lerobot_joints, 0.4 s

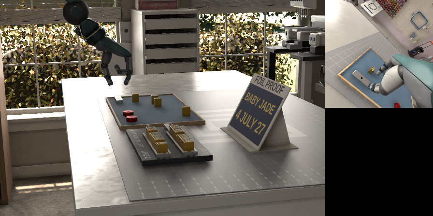R joints 90 65 107 -28 0, 76 -527 80, 0 0 -100, 0 -100 0, 18, tips 15 24 124, 15 69 126, 6 44 74. Torso joints 969. Base. Camera -1509 -356 348, 96 -18 -22, -19 -98 -2
{"j1.pos": 90.0, "j2.pos": 64.8, "j3.pos": 106.5, "j4.pos": -28.5, "j5.pos": 0.1, "grip.pos": 18, "thumb_x.pos": 14.8, "thumb_y.pos": 23.8, "thumb_z.pos": 124.2, "index_x.pos": 15.3, "index_y.pos": 69.5, "index_z.pos": 125.5, "middle_x.pos": 6.0, "middle_y.pos": 43.5, "middle_z.pos": 74.2, "t1.pos": 969.3, "forward.pos": 0.0, "left.pos": 0.0, "turn_left.pos": 0.0}

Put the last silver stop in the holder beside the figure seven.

{"j1.pos": 90.0, "j2.pos": 64.8, "j3.pos": 106.5, "j4.pos": -28.5, "j5.pos": 0.1, "grip.pos": 18, "thumb_x.pos": 14.9, "thumb_y.pos": 23.9, "thumb_z.pos": 124.2, "index_x.pos": 15.2, "index_y.pos": 69.2, "index_z.pos": 125.5, "middle_x.pos": 6.0, "middle_y.pos": 43.5, "middle_z.pos": 73.7, "t1.pos": 969.3, "forward.pos": 29.1, "left.pos": 0.0, "turn_left.pos": 0.0}
